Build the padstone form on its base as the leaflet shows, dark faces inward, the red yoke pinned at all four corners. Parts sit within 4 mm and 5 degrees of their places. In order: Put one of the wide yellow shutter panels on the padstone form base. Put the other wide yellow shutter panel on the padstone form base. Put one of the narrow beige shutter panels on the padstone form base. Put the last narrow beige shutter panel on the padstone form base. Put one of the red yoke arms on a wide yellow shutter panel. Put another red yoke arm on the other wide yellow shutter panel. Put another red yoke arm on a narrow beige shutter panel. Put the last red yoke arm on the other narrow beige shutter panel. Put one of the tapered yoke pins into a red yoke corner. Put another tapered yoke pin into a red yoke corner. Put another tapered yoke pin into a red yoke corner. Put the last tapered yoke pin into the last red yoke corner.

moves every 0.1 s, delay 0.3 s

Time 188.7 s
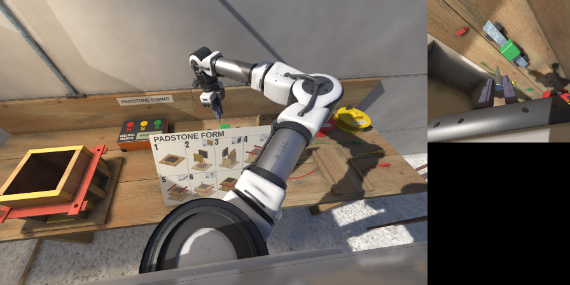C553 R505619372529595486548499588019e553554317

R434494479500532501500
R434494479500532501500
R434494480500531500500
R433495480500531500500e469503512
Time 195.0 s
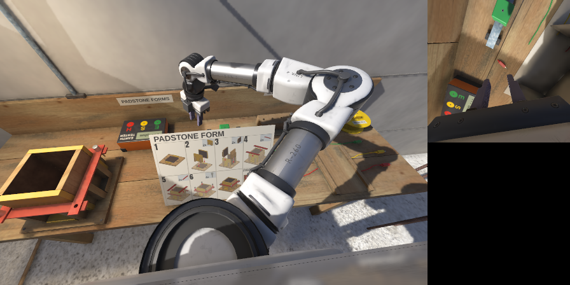C553 R486619365496600504572505431036e560547309

R568506520505497495500
R568507520504497495500
R567507520504498495500
R568507519504498495500
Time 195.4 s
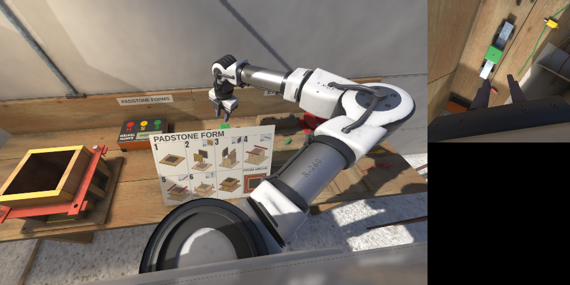C553 R514622373502599510575505434036e570549298

R567507519505497495500
R567506519505497495500
R567506519505497495500
R567506520504498495500
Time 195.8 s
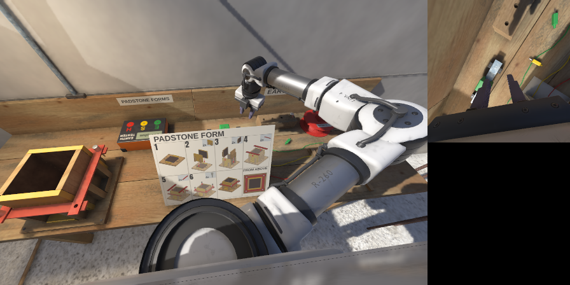C553 R542625382508598515578504437036e575552291

R567507520504498495500
R564508519503498496500
R559508517503498496500
R550508515503498496500
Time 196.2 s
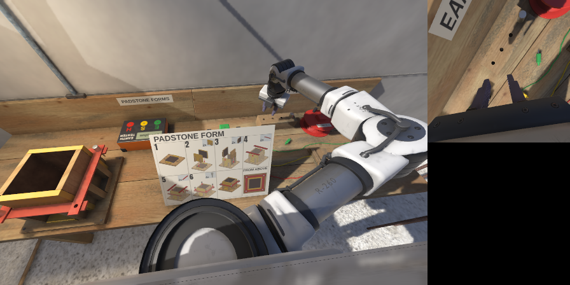C553 R570628390513597522580502441036e578557289

R540508512503499496500
R527508509503499497500
R515508506503499497500
R507505503
